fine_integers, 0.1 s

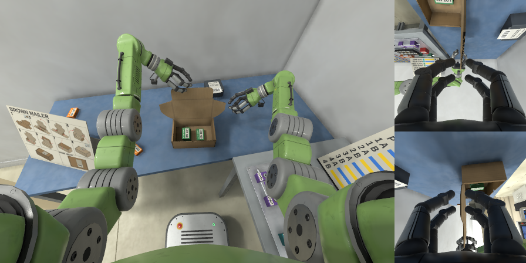R 662 -213 173, 7 74 -67, -99 10 1, 18, tips 18 -17 146, 18 17 147, -18 17 147, -18 -17 146. L 665 25 324, -1 -76 -65, 100 0 -2, 18, tips 18 17 147, 18 -17 146, -18 -18 147, -18 18 147. Base. Head -2 56. Camera 107 -4 770, 56 -2 -83, -3 -100 0
66188,-21288,17339,-16236,18026,7342,1777,1834,-1698,14650,1842,1679,14660,-1842,1690,14660,-1842,-1695,14646,66469,2548,32404,17024,17185,-8085,1850,1824,1726,14655,1842,-1723,14632,-1842,-1760,14690,-1842,1763,14666,0,0,0,-326,9779

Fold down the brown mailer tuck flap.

66173,-21201,17345,-16230,18050,7339,1774,1834,-1714,14654,1842,1708,14670,-1842,1720,14670,-1842,-1725,14656,66494,2290,30651,16952,17210,-8026,1849,1824,1725,14659,1842,-1717,14636,-1842,-1767,14606,-1842,1753,14670,6,8,-1,-334,9778
